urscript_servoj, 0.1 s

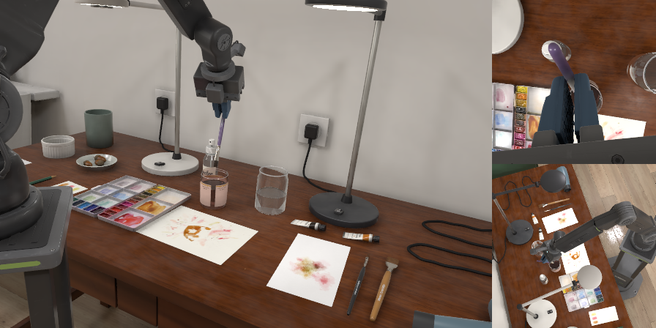R joints -43 27 101 22 23 -34, 393 342 224, 26 44 -86, 86 -51 0, 6. Camera 156 -500 406, 32 89 -33, 95 -31 8
servoj([-0.7515, 0.4795, 1.7576, 0.3773, 0.4082, -0.5964])
rq_move(238)

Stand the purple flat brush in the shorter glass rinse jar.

servoj([-0.7449, 0.5116, 1.7812, 0.4392, 0.3588, -0.6673])
rq_move(254)
